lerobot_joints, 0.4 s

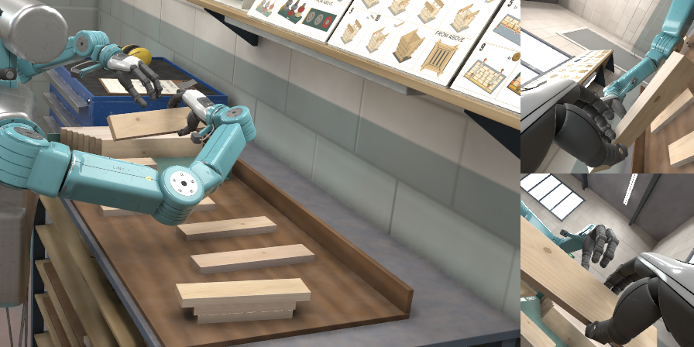R joints 84 9 -53 68 133 -62 -64, 523 111 212, -20 76 -62, -15 60 78, 51, tips 13 13 124, 21 79 125, 4 80 125. L joints 94 76 -55 129 111 -39 -23, 465 164 250, 47 -41 -78, -21 81 -55, 40, tips 15 -20 124, 21 -74 125, 4 -75 125. Torso joints 203. Base. Camera -123 -1660 696, 43 85 -31, 90 -42 10
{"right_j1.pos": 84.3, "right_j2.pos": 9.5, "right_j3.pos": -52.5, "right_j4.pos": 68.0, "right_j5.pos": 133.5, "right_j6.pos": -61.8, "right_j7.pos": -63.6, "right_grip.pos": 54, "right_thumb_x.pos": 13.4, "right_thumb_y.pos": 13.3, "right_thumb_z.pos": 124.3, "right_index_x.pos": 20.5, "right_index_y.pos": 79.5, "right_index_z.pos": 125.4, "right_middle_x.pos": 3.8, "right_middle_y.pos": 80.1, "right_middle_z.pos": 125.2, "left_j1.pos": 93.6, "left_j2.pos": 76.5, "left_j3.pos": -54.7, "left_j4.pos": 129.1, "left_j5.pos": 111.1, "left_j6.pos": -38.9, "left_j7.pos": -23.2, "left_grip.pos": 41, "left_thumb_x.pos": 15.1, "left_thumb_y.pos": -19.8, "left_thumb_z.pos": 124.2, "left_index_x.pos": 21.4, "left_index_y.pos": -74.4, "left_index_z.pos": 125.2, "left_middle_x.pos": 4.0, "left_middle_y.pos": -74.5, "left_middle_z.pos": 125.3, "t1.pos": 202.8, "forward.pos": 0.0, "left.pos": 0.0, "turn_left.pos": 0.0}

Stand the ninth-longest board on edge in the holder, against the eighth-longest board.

{"right_j1.pos": 84.4, "right_j2.pos": 9.3, "right_j3.pos": -52.6, "right_j4.pos": 68.1, "right_j5.pos": 133.3, "right_j6.pos": -61.2, "right_j7.pos": -63.4, "right_grip.pos": 38, "right_thumb_x.pos": 18.4, "right_thumb_y.pos": 53.3, "right_thumb_z.pos": 112.3, "right_index_x.pos": 20.1, "right_index_y.pos": 54.7, "right_index_z.pos": 120.0, "right_middle_x.pos": 4.4, "right_middle_y.pos": 64.5, "right_middle_z.pos": 122.1, "left_j1.pos": 94.0, "left_j2.pos": 74.9, "left_j3.pos": -56.1, "left_j4.pos": 130.2, "left_j5.pos": 109.2, "left_j6.pos": -33.6, "left_j7.pos": -20.1, "left_grip.pos": 42, "left_thumb_x.pos": 15.2, "left_thumb_y.pos": -19.5, "left_thumb_z.pos": 124.3, "left_index_x.pos": 21.4, "left_index_y.pos": -73.9, "left_index_z.pos": 125.2, "left_middle_x.pos": 4.0, "left_middle_y.pos": -74.5, "left_middle_z.pos": 125.3, "t1.pos": 203.2, "forward.pos": 0.1, "left.pos": 0.0, "turn_left.pos": 0.0}
